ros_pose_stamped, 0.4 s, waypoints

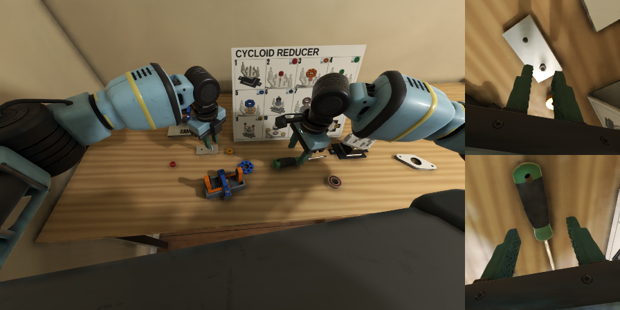R 450 -261 58, 0 0 -100, 100 4 0, 56. L 548 6 46, -1 0 -100, 65 -76 -1, 24. Base. Camera 196 -11 465, 56 -9 -82, -16 -99 0
right_pose: {position: {x: 0.4498, y: -0.2613, z: 0.0578}, orientation: {x: -0.692, y: -0.722, z: 0.000, w: 0.000}}
right_gripper: {position: 0.0562}
left_pose: {position: {x: 0.5480, y: 0.0059, z: 0.0455}, orientation: {x: -0.938, y: -0.345, z: 0.005, w: 0.002}}
left_gripper: {position: 0.0239}
base: {forward: 0.0000, left: 0.0000, turn_left: 0.000}

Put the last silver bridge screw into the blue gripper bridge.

right_pose: {position: {x: 0.4499, y: -0.2615, z: 0.0577}, orientation: {x: -0.691, y: -0.723, z: 0.000, w: 0.001}}
left_pose: {position: {x: 0.5483, y: 0.0055, z: 0.0238}, orientation: {x: -0.939, y: -0.345, z: 0.004, w: 0.002}}
base: {forward: 0.0001, left: -0.0001, turn_left: 0.000}
